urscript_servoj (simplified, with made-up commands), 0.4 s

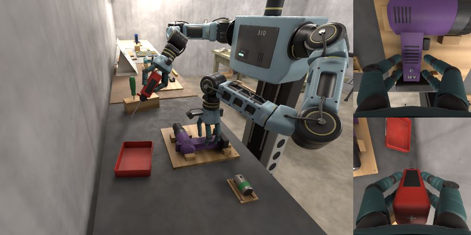R joints 87 56 -90 127 -130 69 -91, 512 -140 221, 63 14 -76, 77 -24 59, 33, tips 19 -25 130, 19 24 130, -19 24 130, -19 -27 130. L joints 40 34 -63 118 52 -103 149, 362 93 64, -1 0 -100, -18 -98 0, 43, tips 19 30 131, 19 -29 130, -19 -29 131, -19 29 131. Torso joints 783. Base. Camera 727 577 489, -37 -79 -49, -91 42 1
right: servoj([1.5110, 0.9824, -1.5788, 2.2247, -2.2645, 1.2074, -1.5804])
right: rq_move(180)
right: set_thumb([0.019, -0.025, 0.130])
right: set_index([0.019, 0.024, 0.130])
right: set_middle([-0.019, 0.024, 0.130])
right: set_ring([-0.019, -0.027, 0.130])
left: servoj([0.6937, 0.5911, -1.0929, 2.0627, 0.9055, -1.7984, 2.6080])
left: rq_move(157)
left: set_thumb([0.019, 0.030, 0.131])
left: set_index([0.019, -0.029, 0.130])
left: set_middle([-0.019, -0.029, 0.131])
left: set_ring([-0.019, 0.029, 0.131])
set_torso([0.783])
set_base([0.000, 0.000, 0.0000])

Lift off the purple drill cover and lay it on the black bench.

right: servoj([1.5118, 0.9837, -1.5778, 2.2263, -2.2633, 1.2079, -1.5807])
right: rq_move(213)
right: set_thumb([0.019, 0.002, 0.118])
right: set_index([0.019, -0.015, 0.109])
right: set_middle([-0.019, -0.015, 0.109])
right: set_ring([-0.019, 0.013, 0.110])
left: servoj([0.6780, 0.5936, -1.1037, 2.0475, 0.8844, -1.7709, 2.5973])
left: rq_move(142)
left: set_thumb([0.019, 0.033, 0.132])
left: set_index([0.019, -0.033, 0.131])
left: set_middle([-0.019, -0.033, 0.131])
left: set_ring([-0.019, 0.033, 0.131])
set_base([0.000, 0.000, -0.0001])
